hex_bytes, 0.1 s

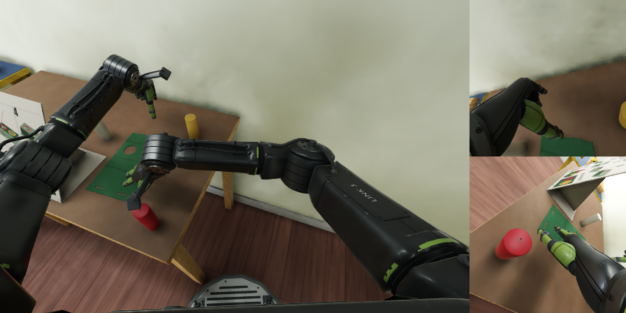R -218 520 286, 17 98 8, -94 14 31, 48, tips 69 88 87, 34 145 95, 6 157 98, -23 145 97, -49 121 85. L -293 460 596, -1 100 4, 18 4 -98, 61, tips 15 6 125, 15 -97 126, 6 -44 74, -10 -41 66, -22 -39 60. Base. Camera 573, 0 79 62, 100 0 0

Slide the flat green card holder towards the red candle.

81280E8728157F57D37F38008008008008008008008008008008008008008008008037E78108098087FF5C2800800800800800800800800800800800800800800800800800800
